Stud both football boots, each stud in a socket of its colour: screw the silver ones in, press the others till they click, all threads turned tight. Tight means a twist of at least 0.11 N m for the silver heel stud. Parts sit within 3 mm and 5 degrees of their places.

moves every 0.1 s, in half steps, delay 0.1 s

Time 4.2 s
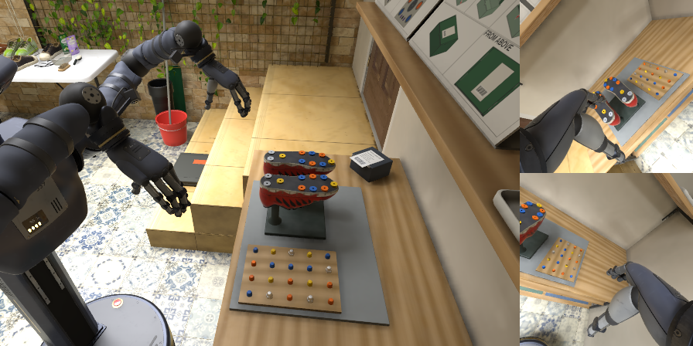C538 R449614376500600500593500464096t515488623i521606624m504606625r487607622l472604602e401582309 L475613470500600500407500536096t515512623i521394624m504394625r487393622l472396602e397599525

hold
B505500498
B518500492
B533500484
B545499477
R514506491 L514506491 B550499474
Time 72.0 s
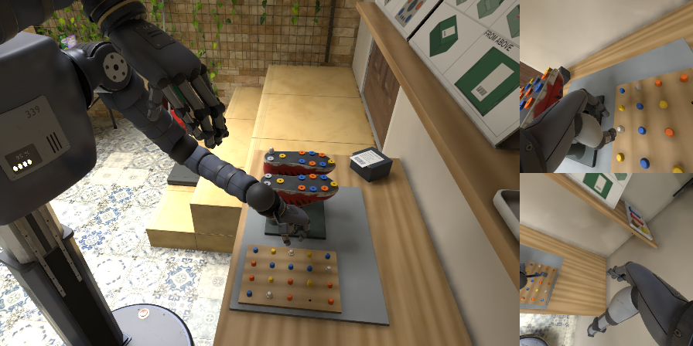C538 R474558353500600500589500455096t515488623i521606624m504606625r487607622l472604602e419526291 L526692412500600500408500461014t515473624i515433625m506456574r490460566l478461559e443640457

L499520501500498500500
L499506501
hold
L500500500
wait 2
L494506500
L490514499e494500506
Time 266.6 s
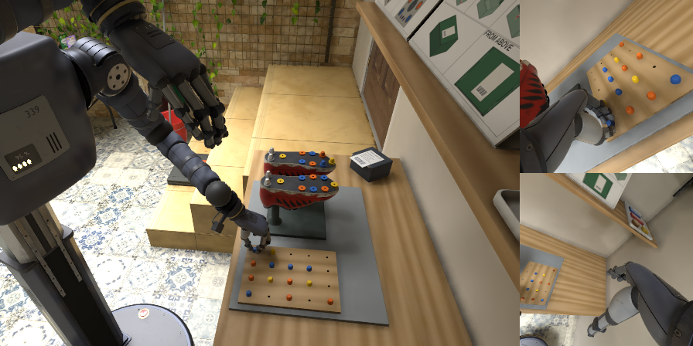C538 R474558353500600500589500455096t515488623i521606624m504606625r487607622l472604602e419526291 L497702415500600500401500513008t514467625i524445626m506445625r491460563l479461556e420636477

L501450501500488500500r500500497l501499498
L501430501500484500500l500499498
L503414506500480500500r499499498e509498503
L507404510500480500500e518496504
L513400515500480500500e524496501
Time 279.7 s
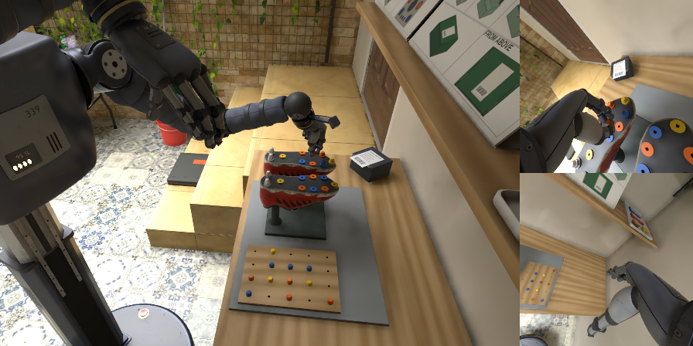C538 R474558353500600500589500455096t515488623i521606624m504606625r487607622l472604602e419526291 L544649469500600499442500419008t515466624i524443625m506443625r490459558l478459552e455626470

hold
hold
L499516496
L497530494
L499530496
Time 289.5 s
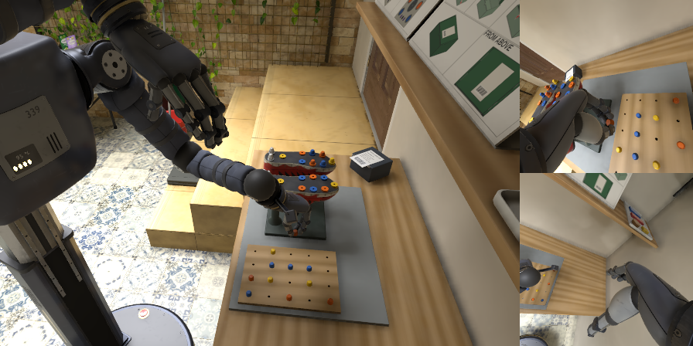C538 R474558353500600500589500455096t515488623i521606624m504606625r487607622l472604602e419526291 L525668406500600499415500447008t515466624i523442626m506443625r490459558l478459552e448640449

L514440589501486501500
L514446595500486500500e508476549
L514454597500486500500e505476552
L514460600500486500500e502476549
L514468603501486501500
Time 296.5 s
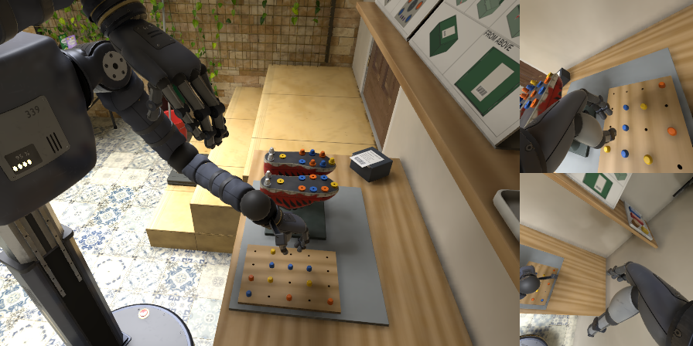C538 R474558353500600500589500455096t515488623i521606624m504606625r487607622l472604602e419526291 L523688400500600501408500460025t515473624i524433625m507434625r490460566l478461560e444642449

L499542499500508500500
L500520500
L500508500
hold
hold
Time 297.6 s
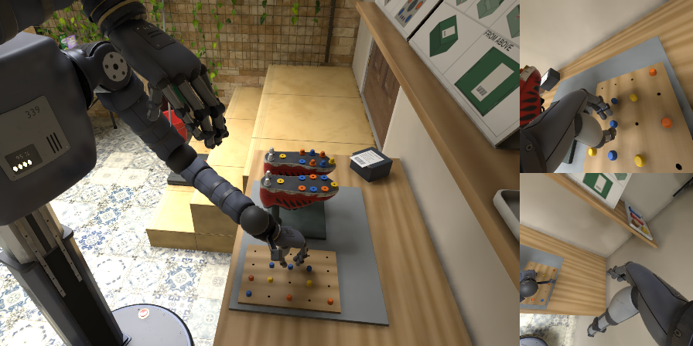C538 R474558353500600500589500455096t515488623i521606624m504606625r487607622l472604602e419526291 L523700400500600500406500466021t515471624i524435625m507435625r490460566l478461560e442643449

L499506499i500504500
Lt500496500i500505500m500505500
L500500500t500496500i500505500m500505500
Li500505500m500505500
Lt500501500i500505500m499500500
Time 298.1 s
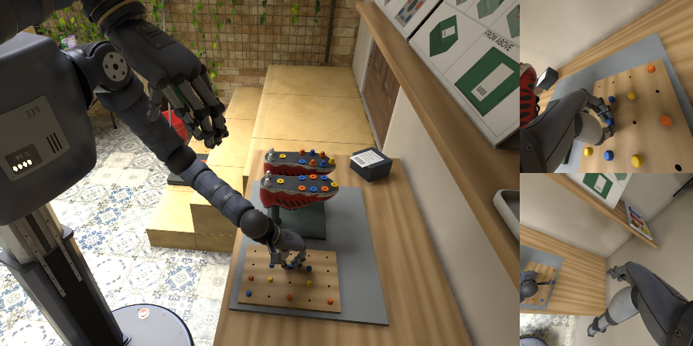C538 R474558353500600500589500455096t515488623i521606624m504606625r487607622l472604602e419526291 L523702400500600500406500466010t515466624i524441625m507442625r490460566l479461560e442643448

Lt500496499i499501499m499501499
Lt501491497i499502498m500503498r500500497l500500498
Lt501493498i499500499l500500497
Lt501496499i500502500r500500497
Lt500495499r500500497l500499498
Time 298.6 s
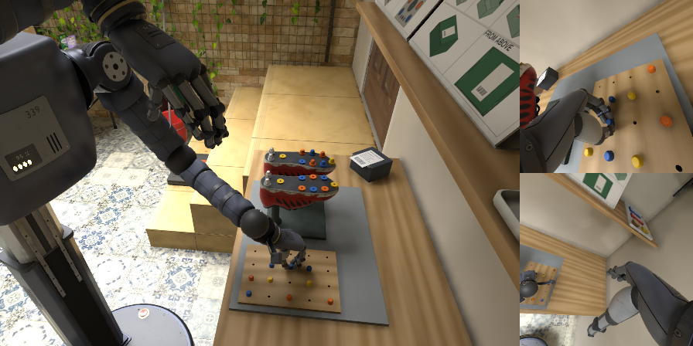C538 R474558353500600500589500455096t515488623i521606624m504606625r487607622l472604602e419526291 L523702400500600500406500466008t515465624i524442625m507443625r490460564l479461558e442643448

L500492500500498500500i499503499l500499498
L500482500r500499498
L500466503500496500500l500499498
L500450508500494500500r500499498
L502434516500494500500t501494498
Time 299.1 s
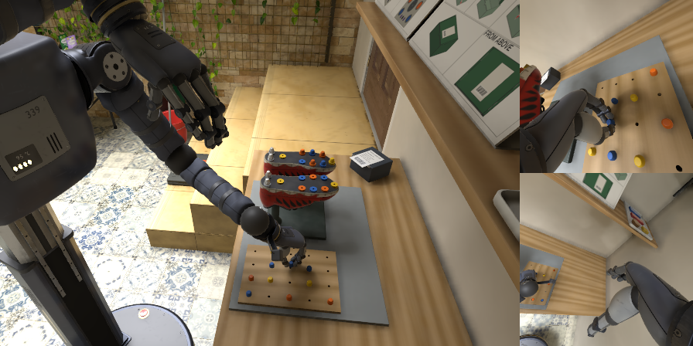C538 R474558353500600500589500455096t515488623i521606624m504606625r487607622l472604602e419526291 L523698400500600500407500464008t515466624i524442625m507443625r490459560l478460555e442643449

L505420524500492500500
L505410532500492500500e516484527
L505408538500492503500t501494498i500503499m499503499r500499499l501500499e520480531
L508410547501492501500t501493498
L509412551500492500500r500499499
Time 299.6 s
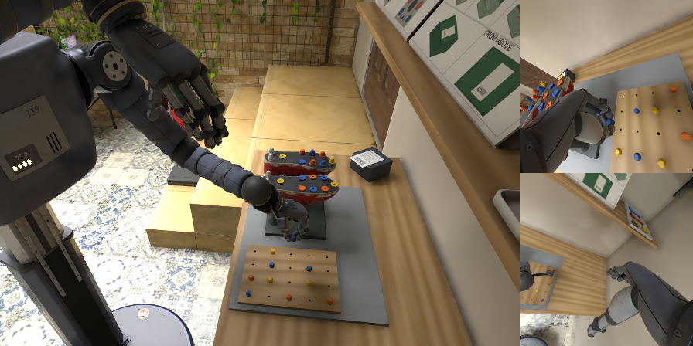C538 R474558353500600500589500455096t515488623i521606624m504606625r487607622l472604602e419526291 L524676407500600500410500457008t515465624i524442625m506443625r490458559l478459553e445640455

L509416556500492500500i499504499l500499499
L511422563500492500500
L511430572501492501500
L511436578501492501500
L514446583500492500500e506470548
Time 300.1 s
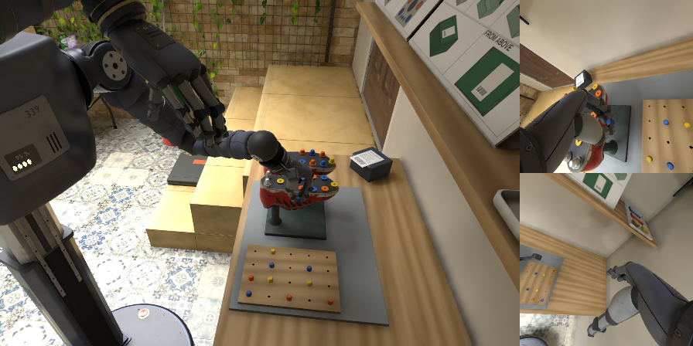C538 R474558353500600500589500455096t515488623i521606624m504606625r487607622l472604602e419526291 L527654424500600500413500451007t516465624i524442625m506444625r490458558l478458552e450634463

L516458590500492500500
L516470596500492500500
L516480599500492500500
L516490599501492501500
L516500599501492501500
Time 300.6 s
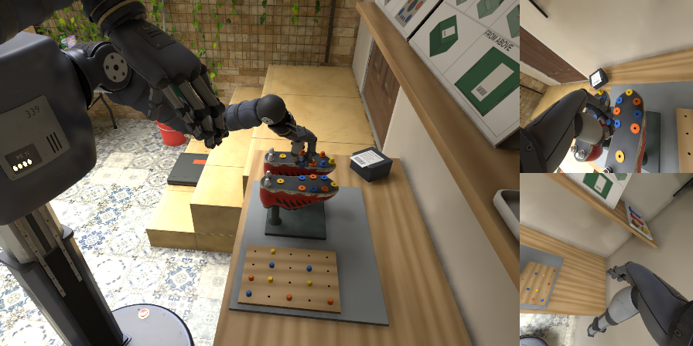C538 R474558353500600500589500455096t515488623i521606624m504606625r487607622l472604602e419526291 L532643449500600499417500444007t516465624i524442625m506444625r490458558l478458552e449627476

L514512589500492500500
L513522576501492499500
L508526549501494499500
L505522527
L502514510
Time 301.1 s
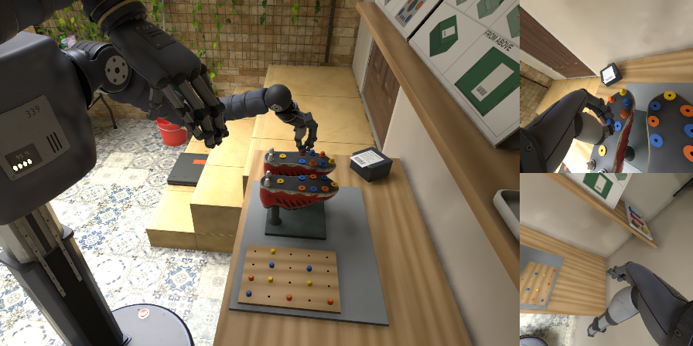C538 R474558353500600500589500455096t515488623i521606624m504606625r487607622l472604602e419526291 L536647470500600500421500439007t516465624i524442625m506444625r490458558l478458552e444624483

hold
Lt500494498r500500499
L499500499
hold
L500500500
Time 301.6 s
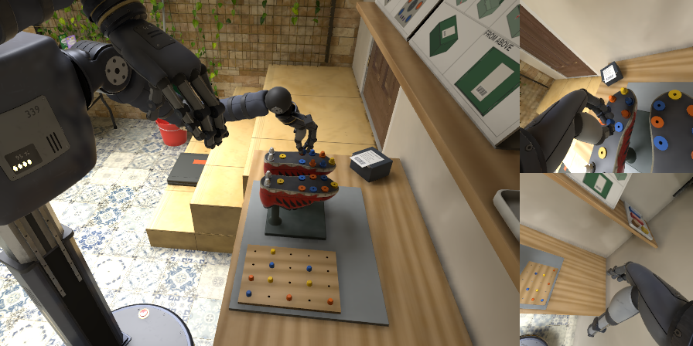C538 R474558353500600500589500455096t515488623i521606624m504606625r487607622l472604602e419526291 L536649472500600500421500438007t515465624i524442625m506444625r490458557l478458552e443625483

hold
hold
L497516497
L494530497
L496530499e489506500
L499522501e494502503
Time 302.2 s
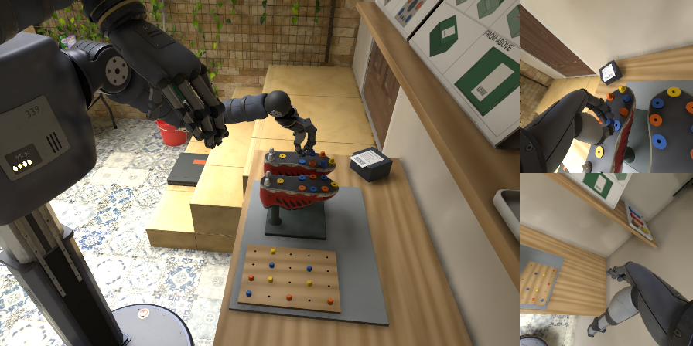C538 R474558353500600500589500455096t515488623i521606624m504606625r487607622l472604602e419526291 L536653471500600500421500438007t515465624i524442625m506444625r490458557l478458552e442626482

L499518501e496502499
L500514500e497504497
L500508500
hold
hold
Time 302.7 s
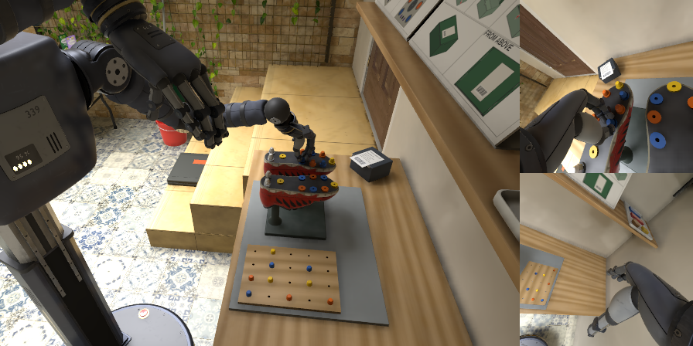C538 R474558353500600500589500455096t515488623i521606624m504606625r487607622l472604602e419526291 L535657472500600500421500438007t515465624i524442625m506444625r490458557l478458552e441627482

hold
hold
L500500500t500495499i499503499m500501500
L500498500t500498500i500501500
L500496500t500501500i500499500m500499500
L500494500t500502500i500498500m500498500
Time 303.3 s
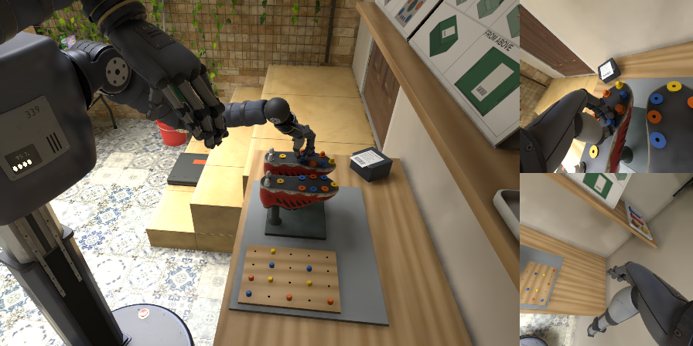C538 R474558353500600500589500455096t515488623i521606624m504606625r487607622l472604602e419526291 L535657472500600500421500438008t515466624i524442626m506444625r490458557l478458552e441627482

L500488500t500503500i500497500m500496500
L499482499t500504500i500496500m500496500
L490482496t500503500i500495500m500495500r500500502l500501502
L482486496m500496500l500502504
L479494496r500502506l500501503
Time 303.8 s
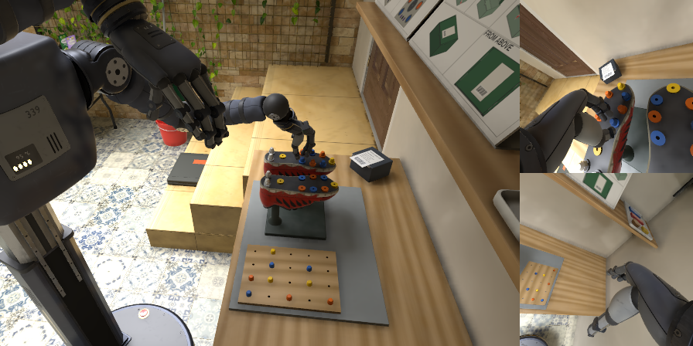C538 R474558353500600500589500455096t515488623i521606624m504606625r487607622l472604602e419526291 L534653471500600500421500438019t515470624i524436626m506438625r490458558l478459553e441626483

L480504495l500500503
L489514497t500501500r500500503l500500503
L496520499r500500502l500500502
L499528499m501499500r500500502l500500502
L499538499
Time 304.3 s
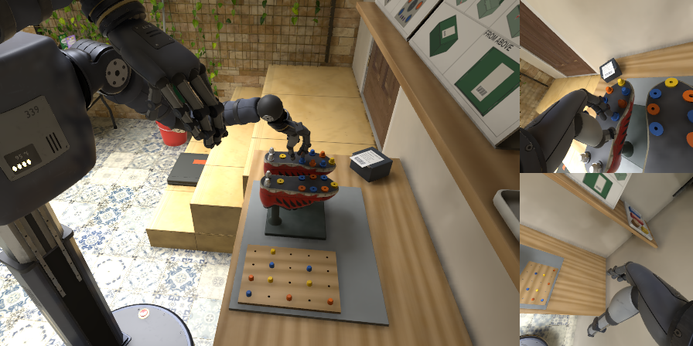C538 R473558352500600500589500455096t515488623i521606624m504606625r487607622l472604602e419526291 L531654471502600500421502438020t515471624i524436625m506436625r490459564l478460558e438627483

L497540497
Ll501501501
L497538497497500509500
Li500497502
L497532497t500502500i501494502m500498500r500500501
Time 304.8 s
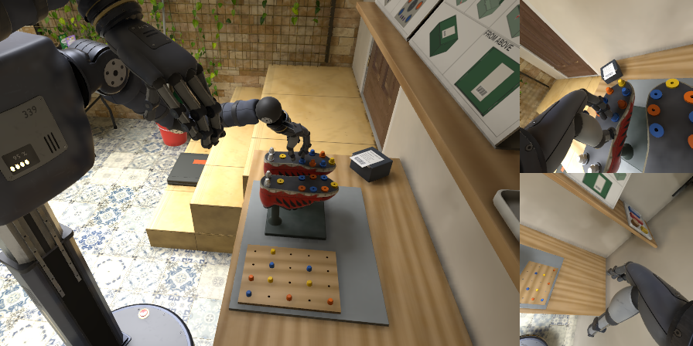C538 R473558352500600500589500455096t515488623i521606624m504606625r487607622l472604602e419526291 L531655471504600501422504438020t515471624i523437624m507435625r490459565l479461560e437628483

L496512499i501493502
L496488496i501493502
L496474487
L492464473499504501500i500499500e513488504
L481468445500508500500i500502499
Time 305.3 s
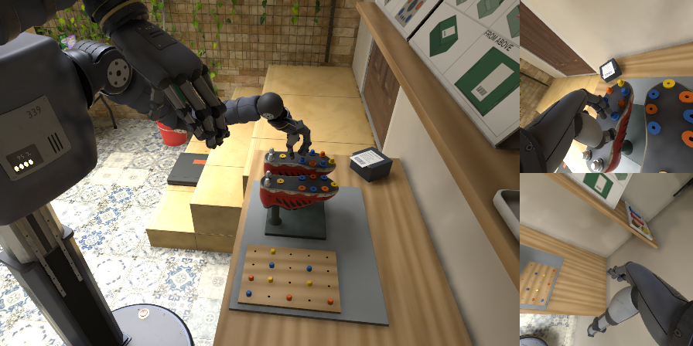C538 R474559353500600500589500455096t515488623i521606624m504606625r487607622l472604602e419526291 L530651469500600500421500438027t515473624i524430626m507433625r490459566l479461560e438627483

L472476423500510500500i500503499
L470490410500512500500
L472502406499514501500
L472512406499516501500
L469518406500516500500e505518472
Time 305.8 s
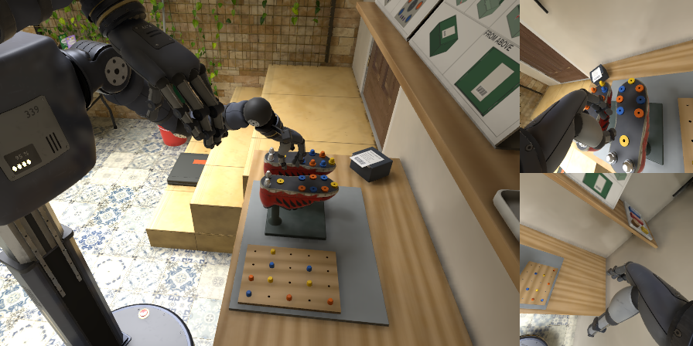C538 R474558352500600500589500455096t515488623i521606624m504606625r487607622l472604602e419526291 L523648447500600500415500448025t515473624i524433625m507433625r490459566l479461560e440629479

L467526407500516500500e502518472
L469534411499514501500
L473548418499514501500
L478562428500516500500
L481578442500516500500
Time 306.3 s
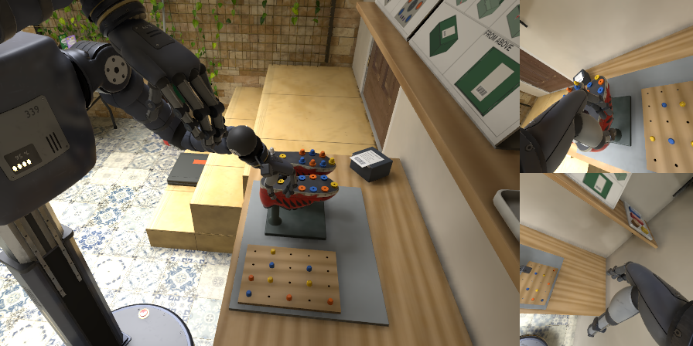C538 R474558352500600500589500455096t515488623i521606624m504606625r487607622l472604602e419526291 L514658423500600500408500460025t515473624i524433625m507433625r490459566l479461560e440635470

L485588458500516500500
L488594472499516499500e473510499
L493596482499514499500e476506505
L496594490500514500500
L497586494499514501500
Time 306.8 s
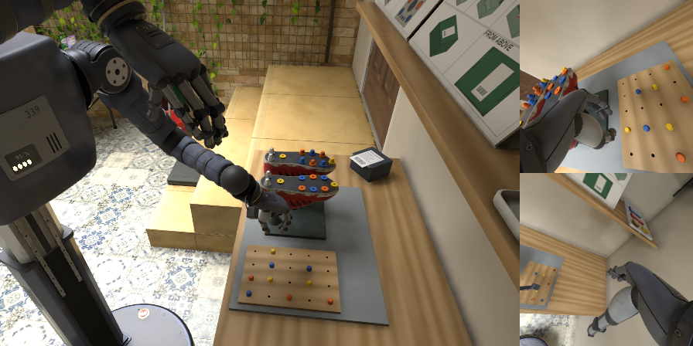C538 R474558353500600500589500455096t515488623i521606624m504606625r487607622l472604602e419526291 L511682414500600500403500474025t515473624i524433625m507433625r490459566l479461560e433639468

L499564499497510500500
L499542499499506499500
L500520500
L500506500
L500500500
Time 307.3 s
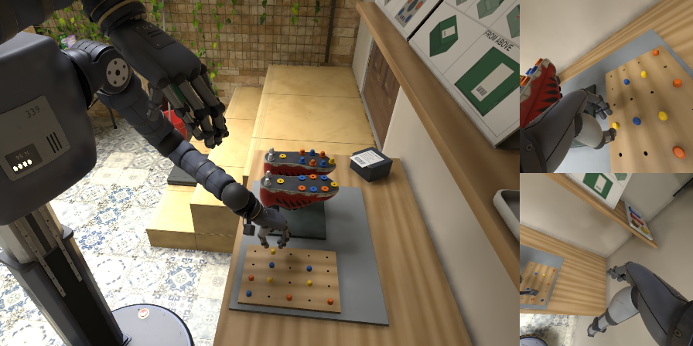C538 R474558353500600500589500455096t515488623i521606624m504606625r487607622l472604602e419526291 L511695413500600500402500481025t515473624i524433625m507433625r490459566l479461560e430640467

hold
hold
L500516503
L500530503t500498500i500503500m500502500
L499532501t501497500i499501500r500500499l500500499
L500526500t500498500i500502500m500503500r500501500l501500500
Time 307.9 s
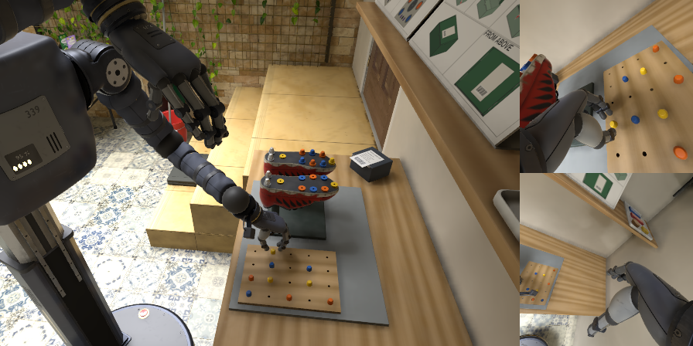C538 R474558353500600500589500455096t515488623i521606624m504606625r487607622l472604602e419526291 L511700413500600499402500481023t515472624i524435625m507434625r490459566l479461560e430641467

L500516500t500496500i500504500m500505500l500500501
L500506500l500500501
L500502500t500497500i500504500m500505500
Lt500497500i500504500m500505500r500499500
Lt500496500i500504500m500505500
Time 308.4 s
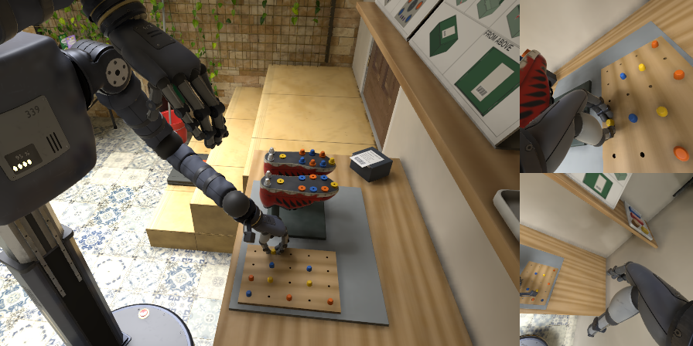C538 R474558353500600500589500455096t515488623i521606624m504606625r487607622l472604602e419526291 L511702414500600499402500481013t515468624i524439625m507441625r490460566l479461560e429641466

Lt500496500i500505500m500505500
Lt500501500i500505500m499500500
hold
Lt501493498i499501499m500503498r500500499l500500499
Lt501489497i499502498m500505498r500500497l500500497
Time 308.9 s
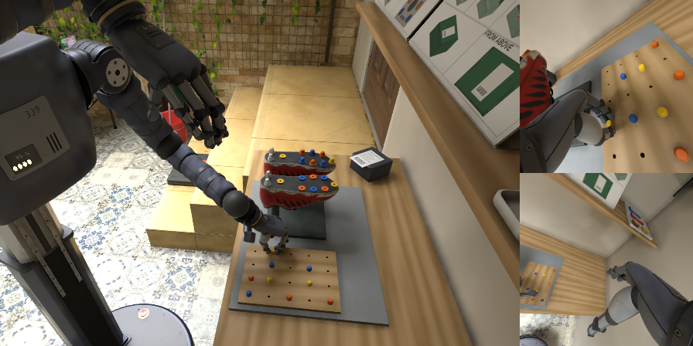C538 R474558353500600500589500455096t515488623i521606624m504606625r487607622l472604602e419526291 L511702414500600499402500481010t515469625i524444626m506443625r490459566l479461560e429641465

L499500499i499501499l501500497
L500494500501498501500t501492498i499503499r500500497
L500482500500494500500r500500497l501500497
L500464500501490499500
L499450501501486499500r499500497l500500498e506498500
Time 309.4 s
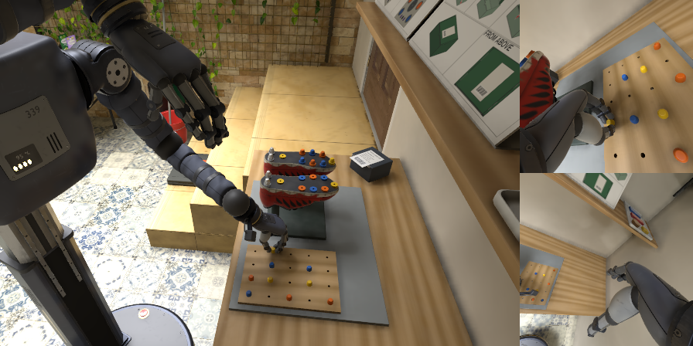C538 R474558353500600500589500455096t515488623i521606624m504606625r487607622l472604602e419526291 L511700414500600500403500478008t515466624i524443625m506444625r491460562l479461556e429641465

L501430501500482500500r499500497l500499498
L503414506500478500500
L503406508500476500500
L502402513501478501500r500499499l500499499
L502402521501478501500e530494495
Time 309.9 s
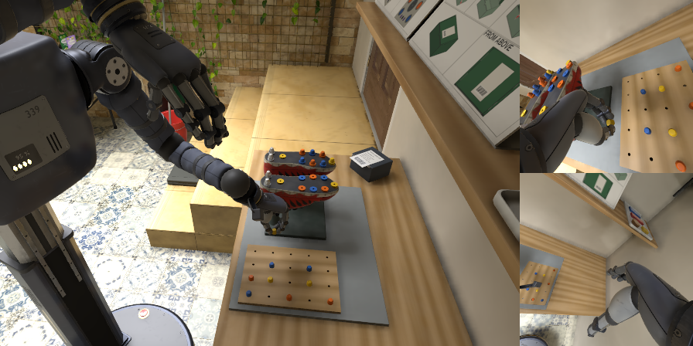C538 R474558353500600500589500455096t515488623i521606624m504606625r487607622l472604602e419526291 L511678415501600500409500459008t515466624i524443625m506444625r490460559l479460553e432642463

L503404531500476500500e532490498
L508410547500476500500t500493498r500498499
L508420561501478501500
L510434573501478501500
L511446583500478500500
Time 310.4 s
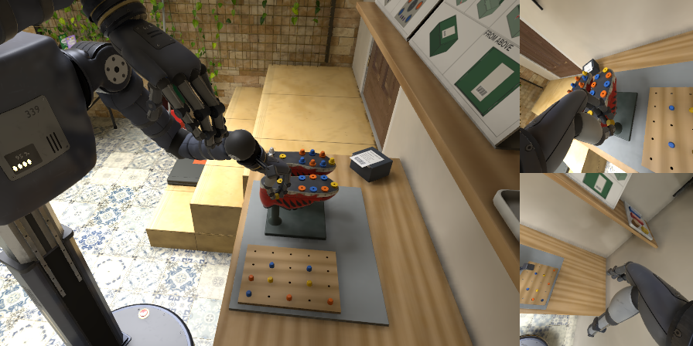C538 R474558353500600500589500455096t515488623i521606624m504606625r487607622l472604602e419526291 L513654427500600500419500441008t515466624i524443625m506444625r490457557l478459553e439639464

L511460592500476500500
L512470597500476500500e501480537
L512480597501478501500e496480538
L513486599501478501500e493482533
L514492600500476500500e491486527
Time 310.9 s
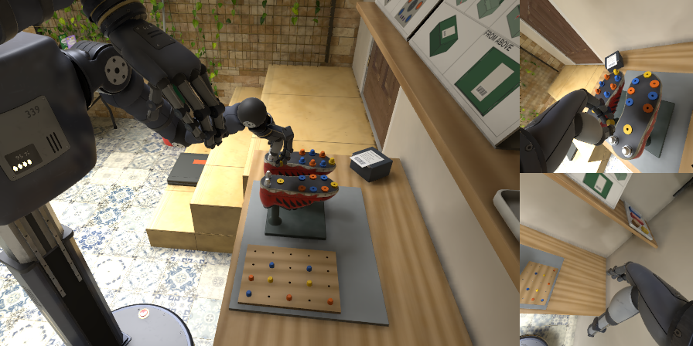C538 R474558353500600500589500455096t515488623i521606624m504606625r487607622l472604602e419526291 L516645453500600500434500425008t515466624i524443625m506444625r490457557l478459553e440634472

L513500599500476500500e489488526
L511508592501478499500
L508514578503482500500
L507518554503486500500
L505520530501490499500
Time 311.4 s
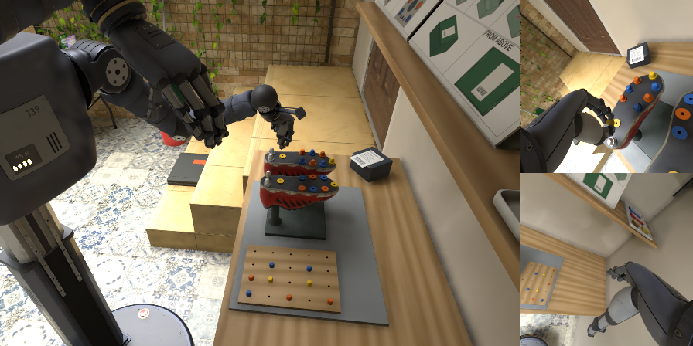C538 R474558353500600500589500455096t515488623i521606624m504606625r487607622l472604602e419526291 L520647477500600500450500413008t515466624i524443625m506444625r490457557l478459553e437631478

L500514511
L499504501500498500500
hold
hold
hold
L499518499
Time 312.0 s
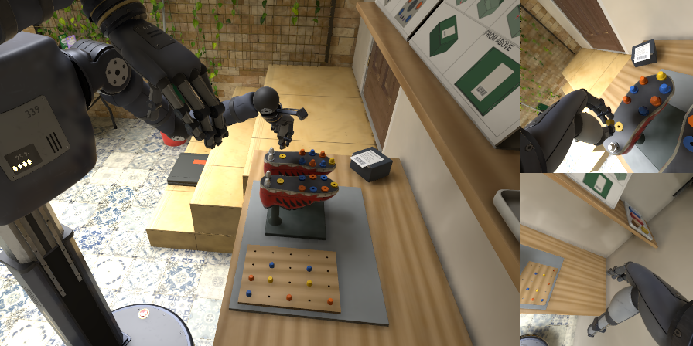C538 R474558353500600500589500455096t515488623i521606624m504606625r487607622l472604602e419526291 L520649480500600500453500412008t515466624i524443625m506444625r490457557l478459553e437632478

L497534497
L497532497
L499522499
L499518501
L500514500
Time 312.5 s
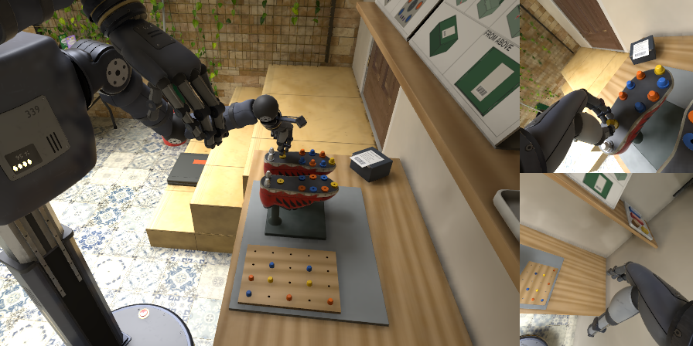C538 R474558353500600500589500455096t515488623i521606624m504606625r487607622l472604602e419526291 L520655479500600500453500412008t515466624i524443625m506444625r490457557l478459553e434633477

L499508499t499493498m500505498
hold
hold
hold
L500500500t500497499i500502499m500503499
